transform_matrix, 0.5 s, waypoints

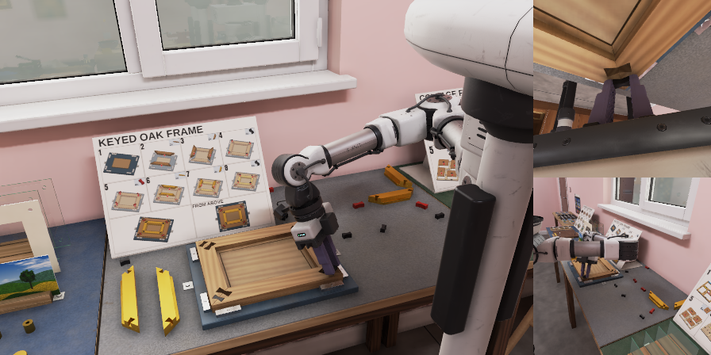R 483 158 51, -28 -28 -92, 71 -70 0, 21. Base. Camera -177 466 613, 87 -23 -44, -28 -96 -5
matrix: 0.645 0.711 -0.280 0.483 0.653 -0.703 -0.281 0.158 -0.397 -0.001 -0.918 0.051; gripper: 0.021
base: 0.000 0.000 0.000

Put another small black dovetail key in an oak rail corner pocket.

matrix: 0.644 0.712 -0.281 0.483 0.654 -0.702 -0.282 0.158 -0.398 -0.002 -0.918 0.052; gripper: 0.036
base: -0.001 0.000 0.000
